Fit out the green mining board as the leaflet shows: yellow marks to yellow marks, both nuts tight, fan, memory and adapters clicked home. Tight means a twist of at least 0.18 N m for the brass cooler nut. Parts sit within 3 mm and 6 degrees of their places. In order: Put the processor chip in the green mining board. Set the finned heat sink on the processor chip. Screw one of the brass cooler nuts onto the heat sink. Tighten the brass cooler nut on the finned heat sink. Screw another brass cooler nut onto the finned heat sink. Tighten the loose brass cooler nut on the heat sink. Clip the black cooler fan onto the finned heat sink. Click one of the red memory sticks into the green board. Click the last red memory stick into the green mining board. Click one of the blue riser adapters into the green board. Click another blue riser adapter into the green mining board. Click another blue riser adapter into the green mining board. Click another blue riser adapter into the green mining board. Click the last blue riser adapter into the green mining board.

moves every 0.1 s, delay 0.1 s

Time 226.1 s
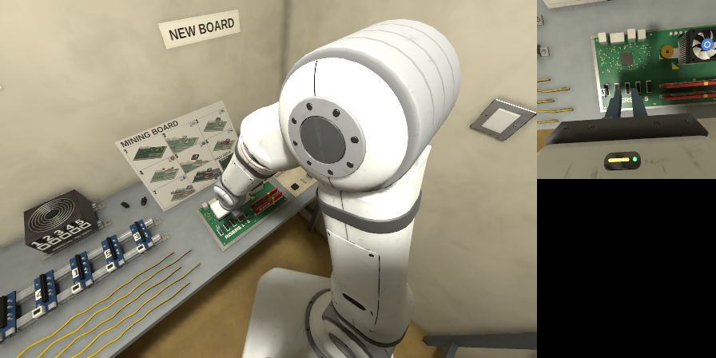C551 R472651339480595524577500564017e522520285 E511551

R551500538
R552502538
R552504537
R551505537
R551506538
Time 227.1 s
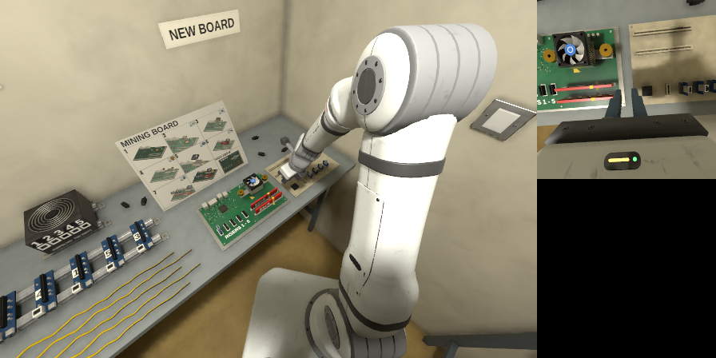C551 R523654377480595523577501564017e542527307 E511551

R549510535
R546511533
R535512526
R523511517
R511507508
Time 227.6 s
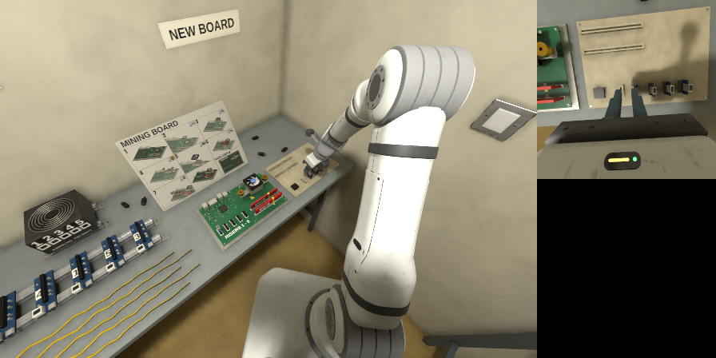C551 R543659392480595523577501564017e550534317 E511551

hold
hold
hold
hold
R500504500
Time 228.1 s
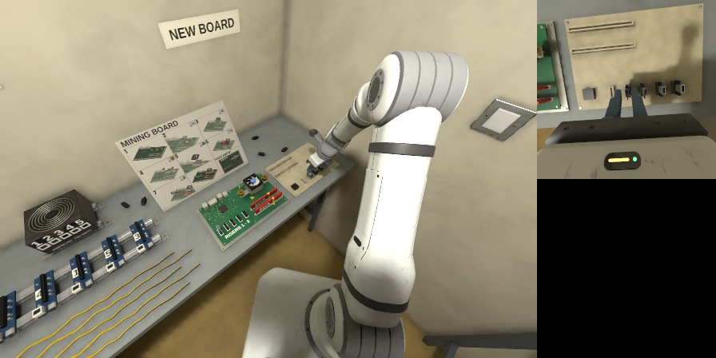C551 R546661394480595524577500564017e552536320 E511551

R500507501
R500511501
R500512500500499499500
R500512499
R500510499500500500500
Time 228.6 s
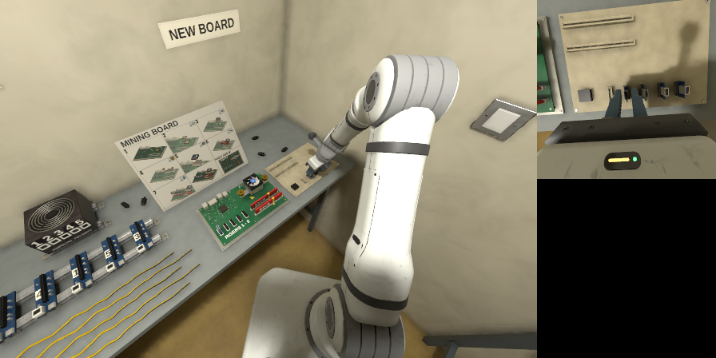C551 R546666395481595523576500565017e552538323 E511551

R500506500
hold
hold
R500499500500500500483
hold
hold
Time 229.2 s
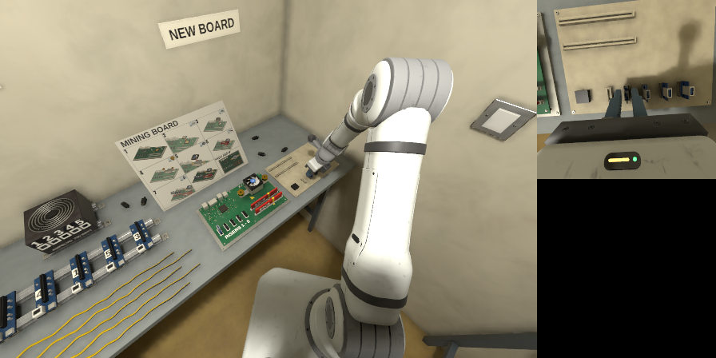C551 R546668395480595523576500564017e552539324 E511551

hold
hold
hold
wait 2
R499492500
R498484498
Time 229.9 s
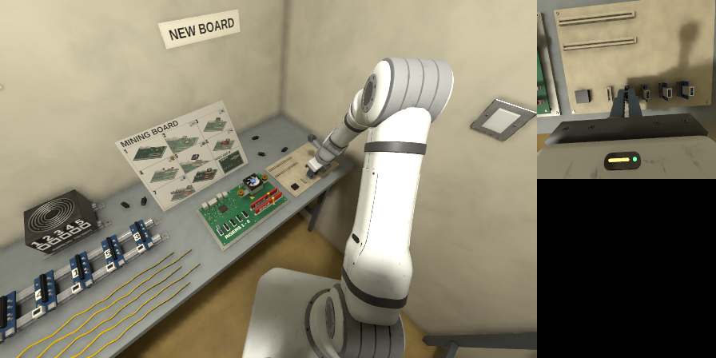C551 R546667395480595523577500564006e552539323 E511551

R491477493501500499500
R481475485502500498500
R467478476503500498500
R458483469503501497500
R453488466503501497500
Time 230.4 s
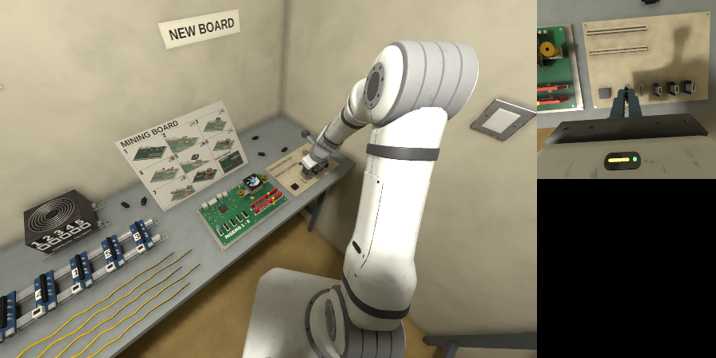C551 R537657388483595527577496564006e547531314 E511551

R451491465502501497500
R451494464501500498500
R450496464500500498500
R450497464499500498500
R450498464
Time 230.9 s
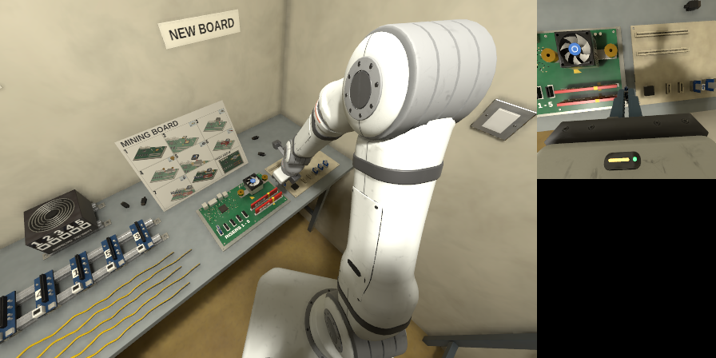C551 R512653369488595530577490563006e535524300 E511551

R450499464498500499500
R450500464496500499500
R450501463495500499500
R450502463494500499500
R450504463493500500500
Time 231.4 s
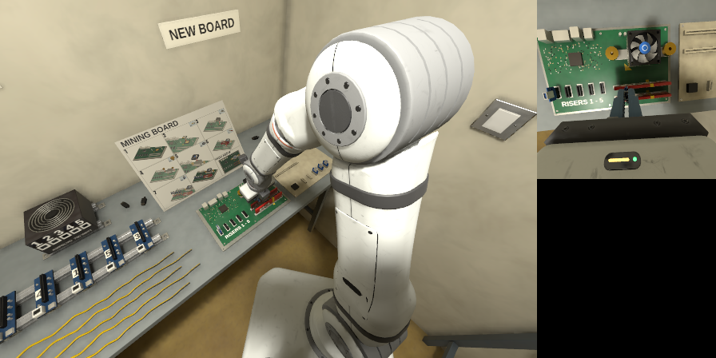C551 R487653351491596525576490564006e524522291 E511551

R450507465492500500500
R453511467492500500500
R458515469492500500500
R470518478494500501500
R483518489496500501500
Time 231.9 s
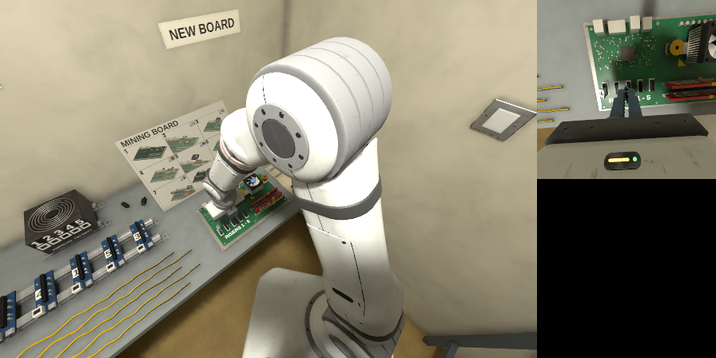C551 R463659333492599513576498565006e509526290 E511551

R494513496
hold
hold
hold
hold
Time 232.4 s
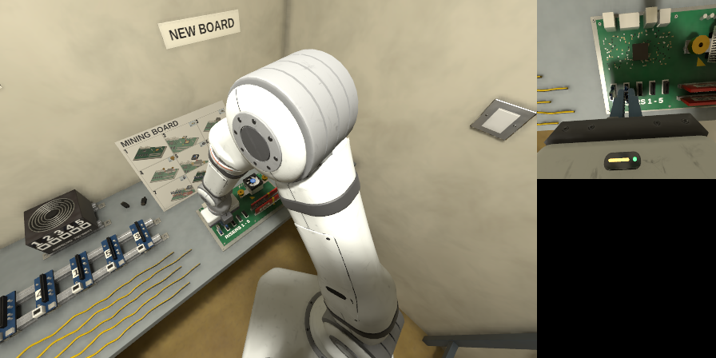C551 R461662332491599511576499565006e506528291 E511551

hold
R500501501
R500502501499501500500
R500504501
R500504501
R500503500
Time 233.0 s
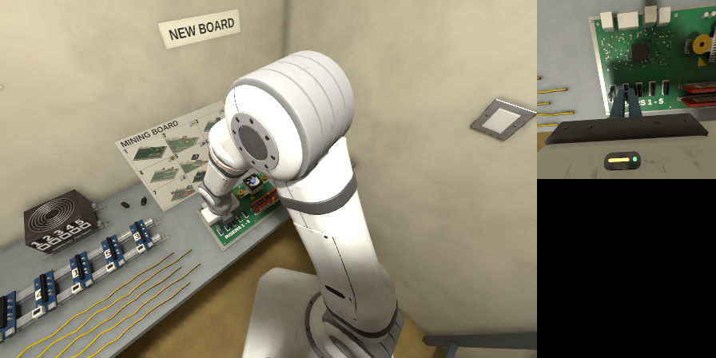C551 R461664333491599510577500564006e506528293 E511551

R500503501501500500500
R500503501502500501500
R500502501504500503500
R501503501508500505500
R501504501510500507500
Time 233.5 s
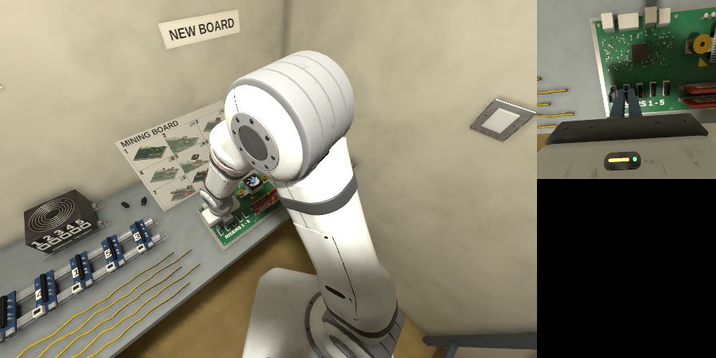C551 R461664333489598513577500564006e506528292 E511551

R501506501508500506500
R501509501505500504500
R500511501
R500513501
R500510501499500499500
